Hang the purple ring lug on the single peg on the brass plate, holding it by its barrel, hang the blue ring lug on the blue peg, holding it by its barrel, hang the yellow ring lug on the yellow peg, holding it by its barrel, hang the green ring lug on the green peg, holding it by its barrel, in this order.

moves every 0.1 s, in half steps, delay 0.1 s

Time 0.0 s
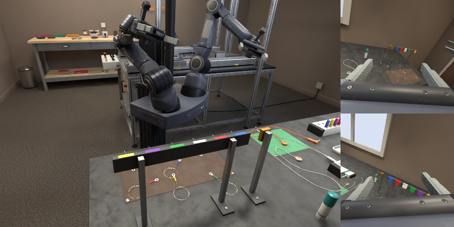C527 R497521428564507424430464438110e435542543 L596543488472507404409468524110e565497590

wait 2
R503504496499498506500
R509512494498496512500
R514520488496494520500
R521528488494492529500
R525536484493490537500
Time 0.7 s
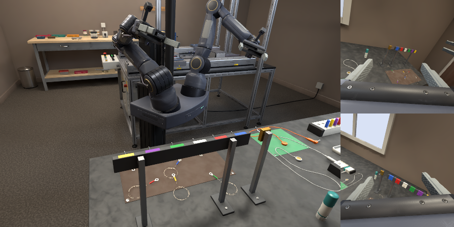C527 R499523427565511425435458437110e434540541 L596544488472507404409468524110e565497590

R530544483491486545500
R534552480490480553500e498452455
R538560481487474559500e501446449
R540568483484470564500
R539576485483464570500
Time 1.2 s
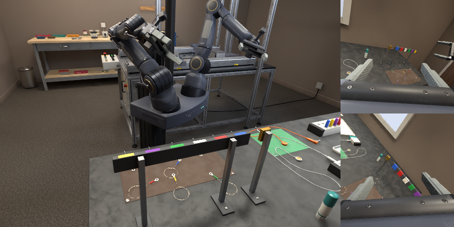C527 R508537422567536435476428435110e433526527 L596543488472507404409468524110e565497590

R539580487482458572500
R536586491479448578500e514440417
R532586494479442578500e522442417
R529590497477436579500e529444410
R527590499477428579500e536448405
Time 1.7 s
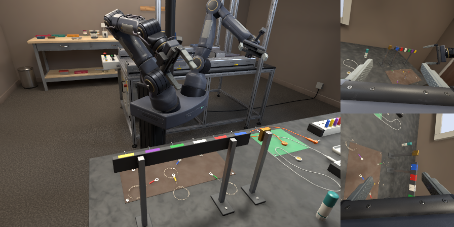C527 R518559419555569453554427457110e437511506 L596544488472507404408468524110e565497590

R522590500479420579500e547450403
R518584501482418576500
R516582503482412576500
R512578502482408574500
R510574500486404573500
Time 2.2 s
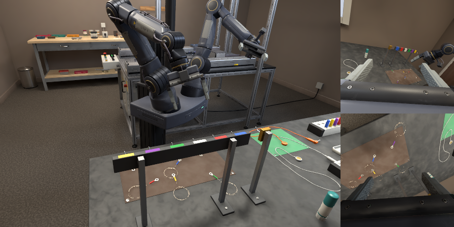C527 R523583420526592469594484529110e452500480 L596544488472507404408468524110e565497591

R508566500489406567500
R510560500492406566500
R511556498494406564500
R513552496497406560500
R515548497499410557500
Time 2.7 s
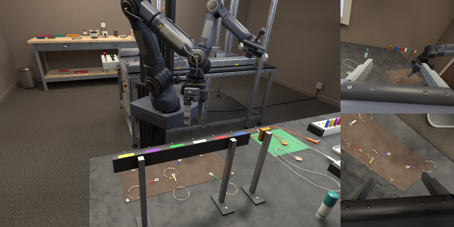C527 R526599419493595469531531590110e475498460 L596544488472507404408468524110e565497591

R517542497500416555500
R517538497501422551500
R518534499501426547500e579514470
R520532500502432543500
R520526500501440539500
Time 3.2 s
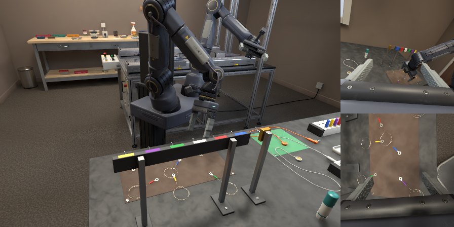C527 R531610418475587458449525582110e496501450 L596544488472507404409468524110e565497590

R518524501502448535500
R516522501503454529500
R516518503502462523500
R512514502501470518500
R508510501501480514500
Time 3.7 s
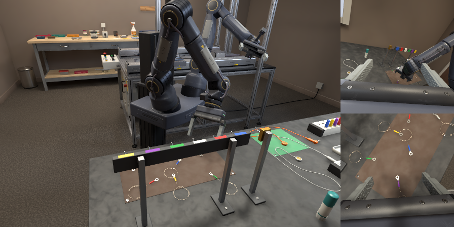C527 R536616418472581448415505552110e508505447 L596544488472507404409468524110e565497591

R504506501500488508500
hold
hold
R498498502500500500500
hold
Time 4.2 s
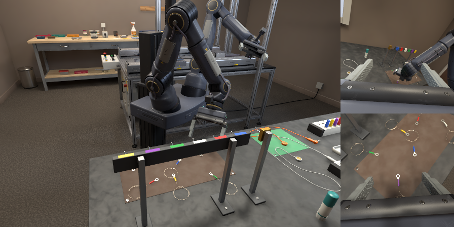C527 R537618418472579446411500546110e510506446 L596544488472507404409468524110e565497591

R498500502500500500460
R498504502500500500460
R498512502500500500460
R500518500
R500522500
R500526502500500500460
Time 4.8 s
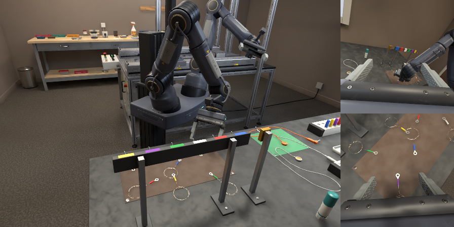C527 R537621418472579446411500546081e513508445 L596544488472507404409468524110e565497591

R498526502500502500460
R500528502500502500460
R500526502500500498460
R498524502500500498460
R498520502500500500471
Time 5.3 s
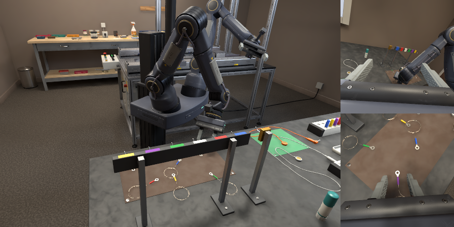C527 R537628418472579446411500546030e519512443 L596544488472507404409468524110e565497591

R500516500
R500510500
R498506500
hold
hold
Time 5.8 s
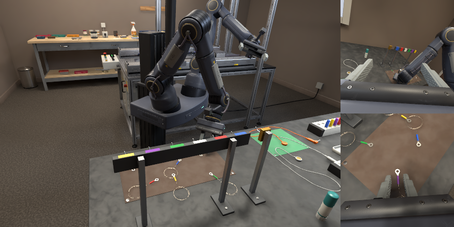C527 R537631418472579446411500546015e522514442 L596544488472507404409468524110e565497591

hold
R498504502500500500486
hold
hold
hold
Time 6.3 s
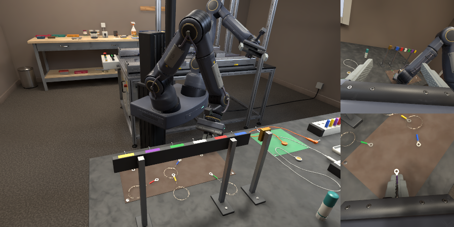C527 R537631418472579446411500546003e522514442 L596544488472507404409468524110e565497590

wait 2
R496486499
R498464498
R505434493494496499500
R513414486486488499500
R524400472465474500500
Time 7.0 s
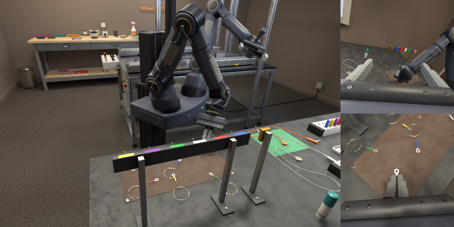C527 R539619416474577442410502543003e513507446 L596544488472507404409468524110e565497591

R534398460447462500500
R539406452435456500500
R544412451427454500500
R546424452424456502500
R550428452422456504500
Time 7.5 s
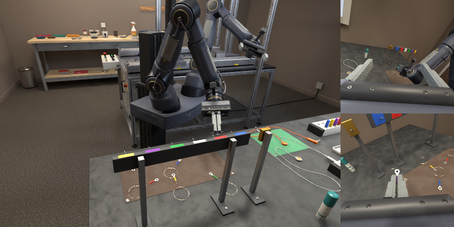C527 R548597406499538408401514507003e513504452 L596544488472507404409468524110e565497590

R550434450422458504500
R550438450424460502500
R546452448436470502500
R541464447453478501500e562550493
R529480453473488501500e547530511
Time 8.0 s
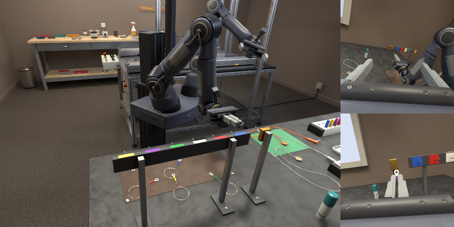C527 R560582392529479407405502469003e532516449 L596544488472507404409468524110e565497591

R519490465e531516520
R510496479e516506513
R501498492e505502505
R498500498
hold
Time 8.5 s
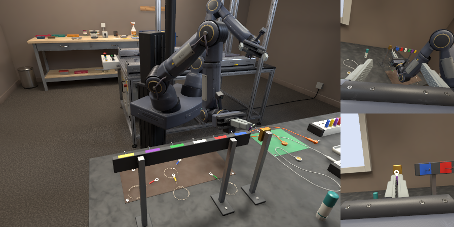C527 R564580385533472410406500466003e539520452 L596544488472507404409468524110e565497591

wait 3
R498498502
hold
hold
R499494496
R500492492
R500496490
R502500490
